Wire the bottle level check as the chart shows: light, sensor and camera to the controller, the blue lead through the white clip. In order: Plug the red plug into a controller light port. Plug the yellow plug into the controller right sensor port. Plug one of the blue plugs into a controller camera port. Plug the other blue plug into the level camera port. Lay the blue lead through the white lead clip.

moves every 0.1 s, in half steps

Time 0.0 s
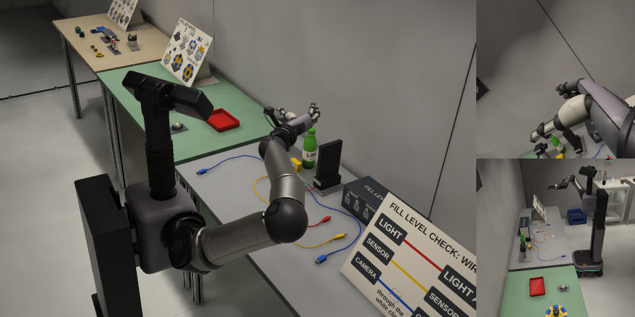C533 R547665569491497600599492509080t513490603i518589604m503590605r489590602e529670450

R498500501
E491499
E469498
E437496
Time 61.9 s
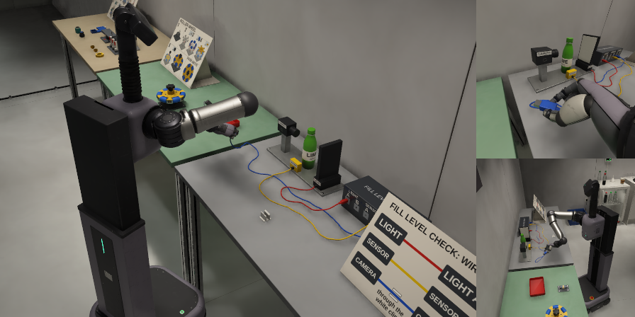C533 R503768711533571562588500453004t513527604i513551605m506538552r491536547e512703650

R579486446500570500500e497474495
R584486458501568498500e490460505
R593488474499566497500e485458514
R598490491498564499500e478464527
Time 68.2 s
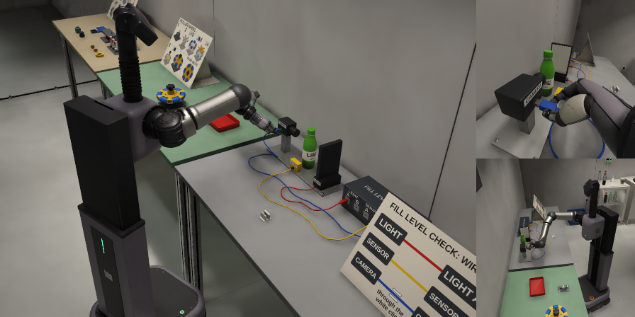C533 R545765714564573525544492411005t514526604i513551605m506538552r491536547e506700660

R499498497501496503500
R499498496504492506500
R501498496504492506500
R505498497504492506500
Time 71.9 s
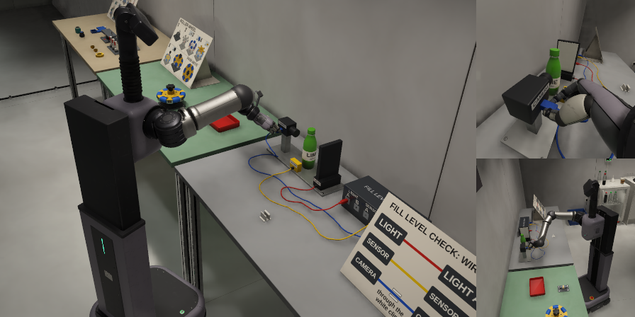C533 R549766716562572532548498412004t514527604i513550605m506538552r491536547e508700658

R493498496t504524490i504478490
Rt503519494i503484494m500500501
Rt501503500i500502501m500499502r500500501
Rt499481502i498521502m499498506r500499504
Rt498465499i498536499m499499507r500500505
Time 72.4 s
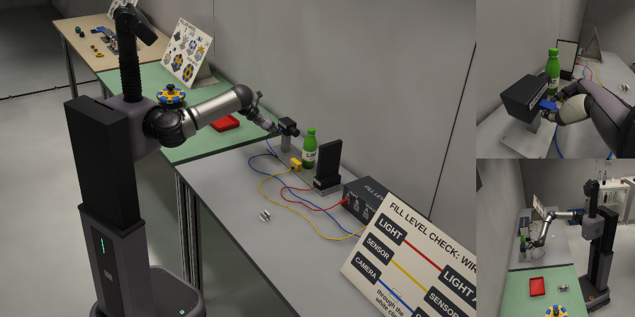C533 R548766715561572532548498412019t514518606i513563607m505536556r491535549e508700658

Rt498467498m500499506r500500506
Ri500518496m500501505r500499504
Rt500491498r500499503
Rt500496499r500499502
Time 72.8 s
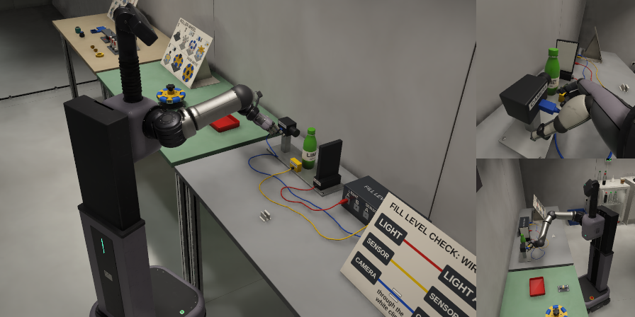C533 R548766715561572532548498412059t513490603i512586605m505537563r491534555e508700658

hold
R494494498t500507501i500495500
R487488496t500512498i500488492
R475476487t500515491i500490491
R458464475499504502500t500513487i501493487
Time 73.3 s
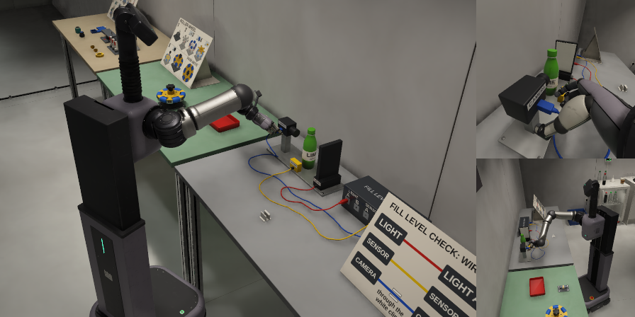C533 R547765714561572532548498412040t513502601i512573601m505537563r491534556e508699657

R449460462497512508500t500510489i501493491
R451472452492524516500t500510494i501490495
R460492444489536526500t501510498i501490498
R472510444489544534500t501511499i500494499
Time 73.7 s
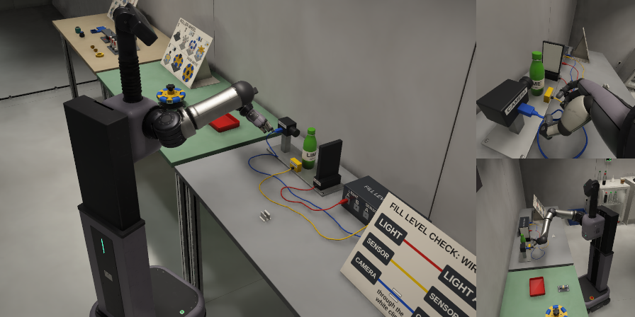C533 R540760708560576526541499409024t513514591i513564592m505537563r491534556e509695653

R482522446490548537500i500495500e503506497
R488528447491548539500t500503500i500499500e502506501
R492528449494548538500t500498499i501495498m500500499r500500499e501502496
R492528449497548539500t500498500i500497500r501500500e508510488
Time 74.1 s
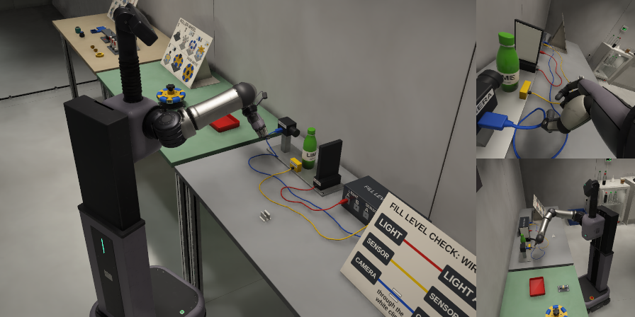C533 R537765698545589505513499401013t514522590i514558591m505537563r491534555e509696653

R492528447500548538500t500501500r500499500
R493530445502548539500t500504499i500496499r500500499
R493532445504548537500t500500501i500499500r499500500
R493532445508548539500t500502499i500497499
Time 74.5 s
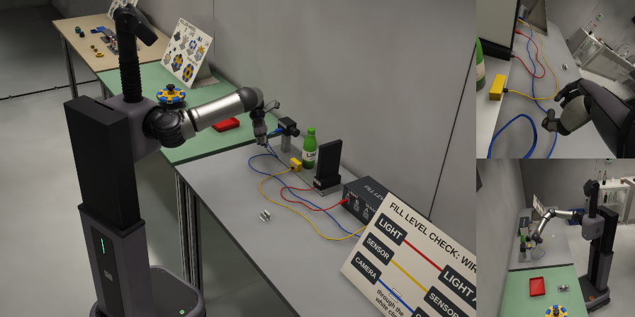C533 R536770689525597496487500401010t514523590i515554591m505537562r491534555e512699649

R493538445509546537500t501500501i500501501m500500501r500500501
R494556449510542533500
R494572456510536527500
R496580469508526520500
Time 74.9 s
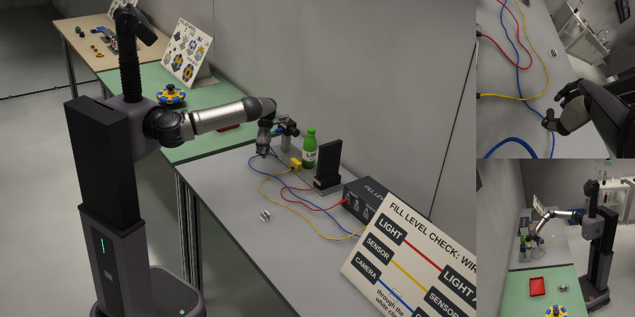C533 R534779681505600498463500407010t515523591i515555592m505537562r491534556e516705642

R496576482
R496562492503508505500
R497546497
hold
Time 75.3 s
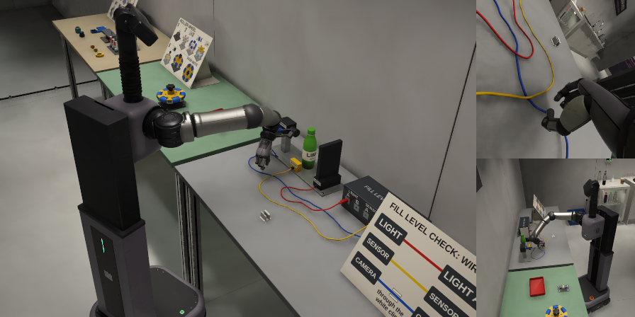C533 R534789679500600500457500410010t515523591i515555592m505537563r491534556e516711642

R498512499
hold
hold
hold
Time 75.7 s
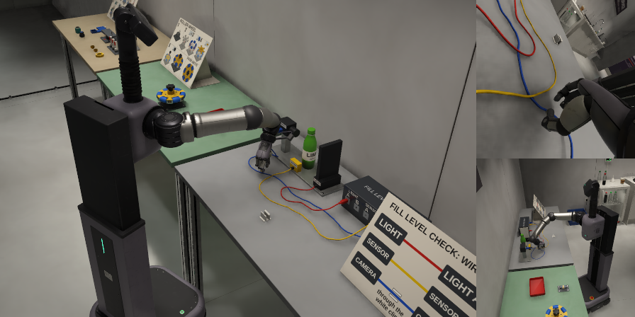C533 R534792678500600500456500410010t515523591i515555592m505537563r491534556e516712642

R498506499500492500500
R498512499500484500500
R498522499500476500500
R500526500500474500500
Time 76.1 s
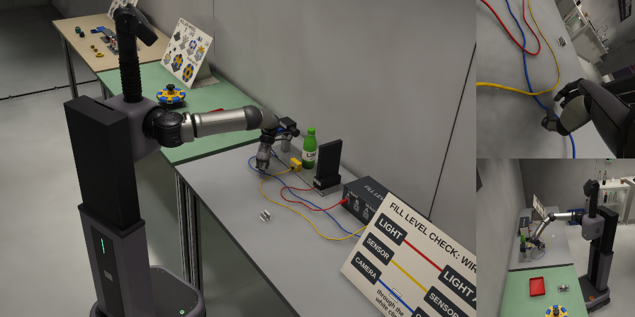C533 R534794678500600500464500407010t515523591i515555592m505537563r491534556e516713643

R498528499500478500500
R498526499501484498500
R498518499
R498512499
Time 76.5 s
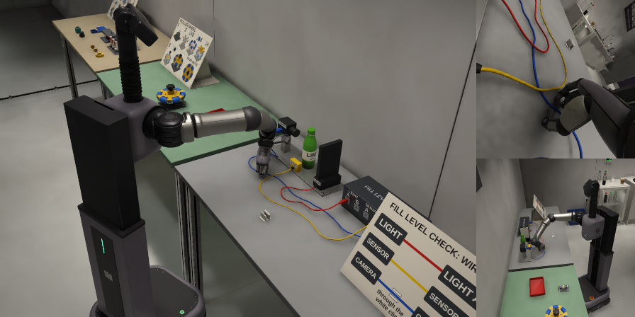C533 R534798678500600500472500404010t515523591i515555592m505537563r491534556e515715644

R498506499500498500500
hold
Rt499500500
hold
Ri499501500
hold
Rt500504500i500497501
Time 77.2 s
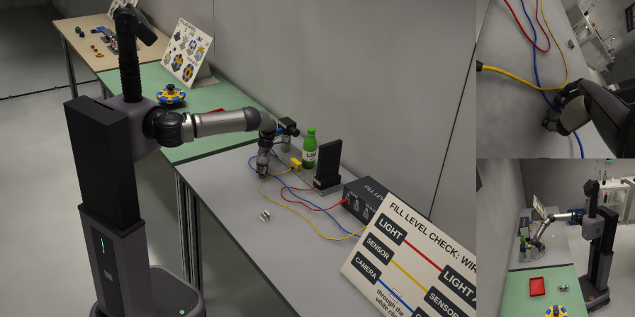C533 R534799678500600500473500404010t514523590i514555591m505537563r491534556e515715645

Rt500505500i500496501
Ri500496501
Ri500495500
R499500502i500495500
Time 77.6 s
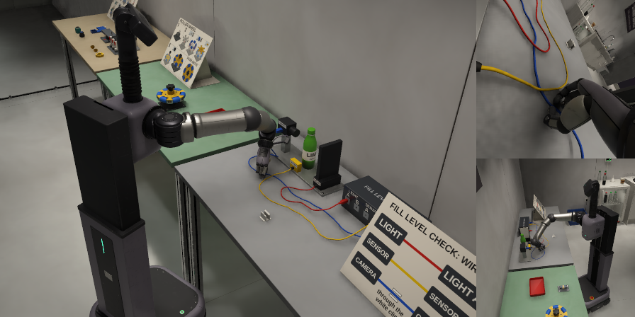C533 R534798678500600500473500404002t514528591i515550591m505537563r491534556e515715645

Rt500501500i500495500
Rt500496500i500496501
Ri500496500
Ri500496500
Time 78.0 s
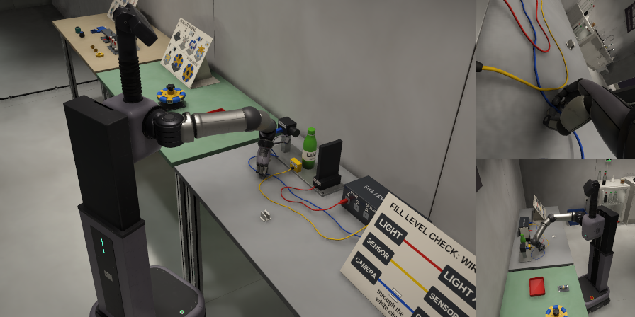C533 R534798678500600500473500404003t514525590i516545591m505537563r491534556e515715645

Rt500502499i500499499m500500499r500500499
Rt501506498i501498498m500500497r500500498
Rr500500497
Ri500498499m500500497
Rt500503500m500500497r500500498
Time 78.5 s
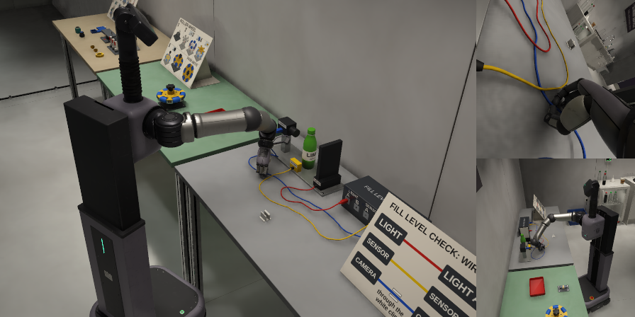C533 R534799678500600500473500404000t515529589i517544590m505537560r491534553e515715645

Ri500498500r500500498
R496500499m500500497r500500498
Rt500503499i500497499r500500498
Rt500504499m500500498r500501498
Rm500500498
Rr500501498
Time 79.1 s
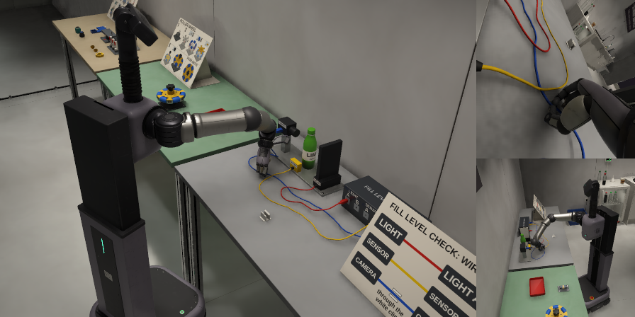C533 R534799678500600500473500404000t515530590i516543591m505537555r491535549e515715645

hold
Ri501497499r500501499
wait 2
R498492499
R497484497500502500500
R490478486500508500500
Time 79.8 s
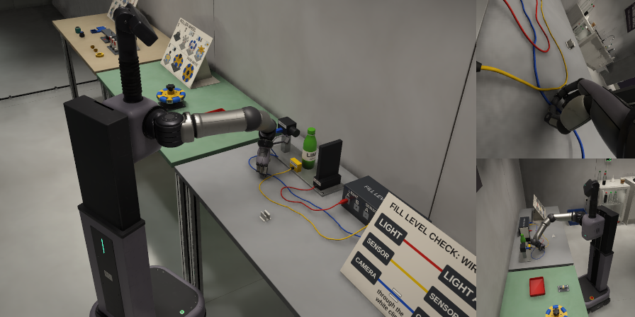C533 R534798678500600500473500404000t515530591i517543591m505537554r491536548e515715644

R477476473500516500500m500500501r500500501
R464482456500526500500
R456488443500534500500
R451490433500538500500
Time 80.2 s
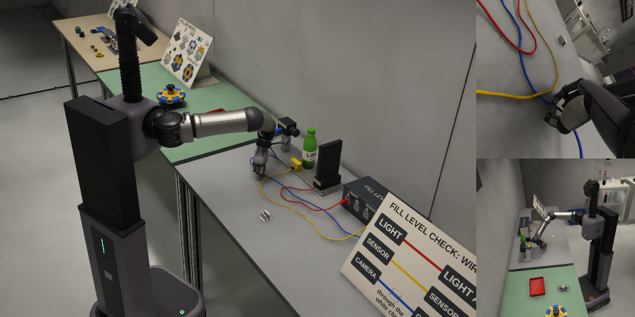C533 R530795672500600500462500408000t515530591i517543591m505537555r491536549e517711637

R446492429499540502500
R444492427499542502500
R442494426500542500500
R442494426500542500500
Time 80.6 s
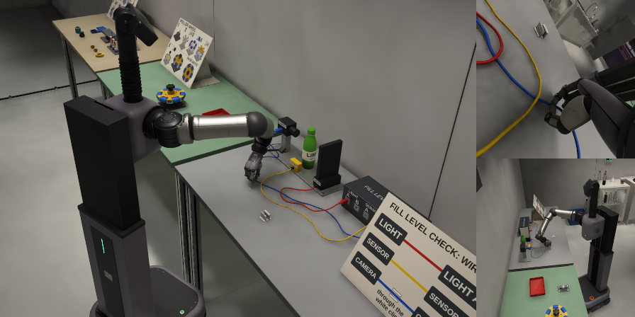C533 R522794661500600500442500419000t515530591i517543591m505537555r491536549e519709622

R442494428500542500500
R442494428499544502500
R446492427499544502500
R453486427499542502500
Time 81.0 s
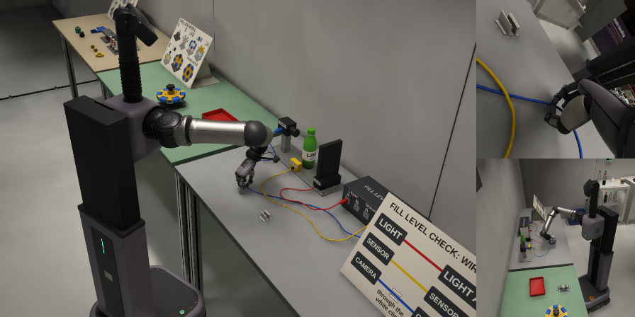C533 R513793649501600500424501435000t515530591i517543591m505537555r491536549e518709606

R463480427500542500500
R480468426500542500500
R499458426500542500500
R520446429499540502500
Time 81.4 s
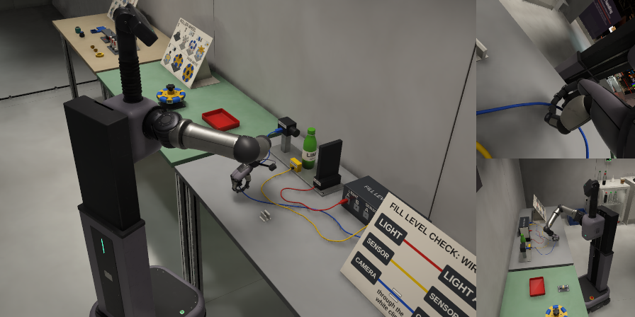C533 R509790638501600501412501452000t515530591i517543591m505537555r491536549e510713587

R533440433499536502500
R542436436499534502500
R546438437498534499500
R548452438498530499500
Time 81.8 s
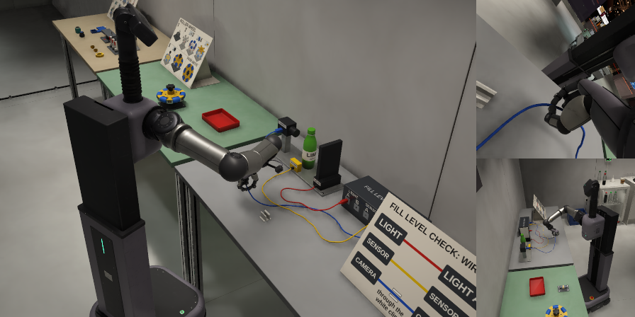C533 R516779626500600501404500473000t515530591i517543592m505537555r491536549e500720574

R547476440498522499500
R541514453498508499500
R534548467498496499500
R525564481498488499500
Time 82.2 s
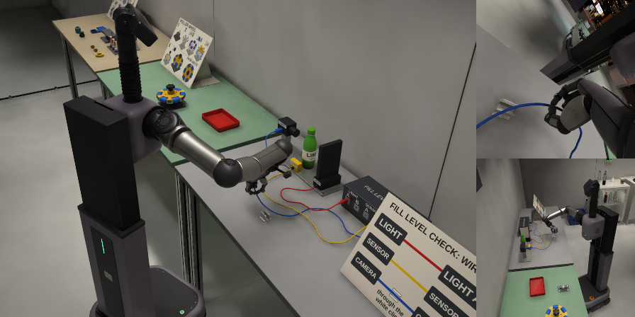C533 R523779617500600501402500481000t515530591i517543592m505537555r491536549e498722571

R519564487500486500500
R514552490500488500500
R509540492500490500500
R506524496
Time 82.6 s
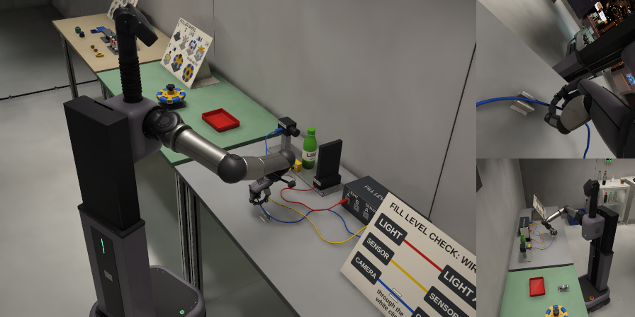C533 R525788615500600500403500475000t515530591i517543592m505537555r491536549e501720574

hold
hold
hold
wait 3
R501498504
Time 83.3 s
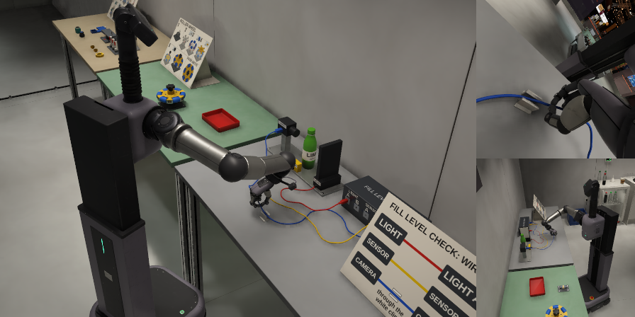C533 R526790615500600500404500473000t515530591i517543592m505537555r491536549e501720575

hold
R501500504
hold
hold
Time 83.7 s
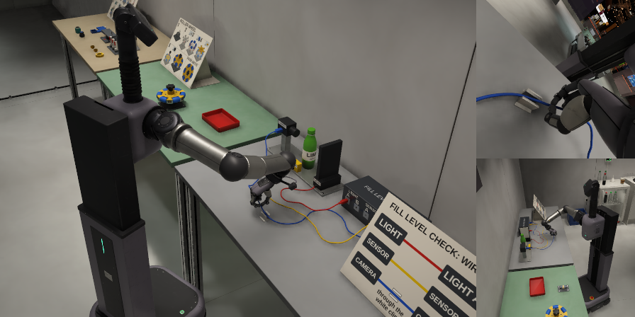C533 R526790616500600500404500473000t515530591i517543592m505537555r491536549e502719575

hold
R497506503
R494512504498500499500
R494520506
